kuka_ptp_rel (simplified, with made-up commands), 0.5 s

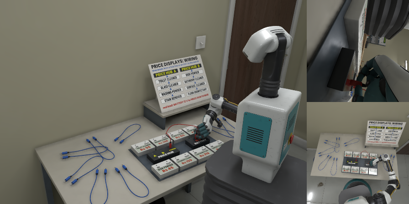R joints 9 46 89 115 -94 -152, 406 -273 46, 54 68 -50, -75 65 8, 0, tips 15 37 106, 19 57 109, 7 45 63, -11 43 56, -22 42 51. Torso joints 351. Base. Camera -234 985 899, 54 -73 -42, -80 -60 2

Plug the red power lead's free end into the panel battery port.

PTP_REL {A1 0.01, A2 0.00, A3 -0.06, A4 0.01, A5 -0.03, A6 -0.04}
GRIP(11.7)
SET_thumb({thumb_x -2.8, thumb_y -27.0, thumb_z 12.8})
SET_index({index_x -5.6, index_y 26.7, index_z 12.7})
SET_middle({middle_x -0.7, middle_y 0.3, middle_z 7.9})
SET_ring({ring_x 1.1, ring_y -2.4, ring_z 7.1})
SET_little({little_x 0.9, little_y -2.3, little_z 7.2})
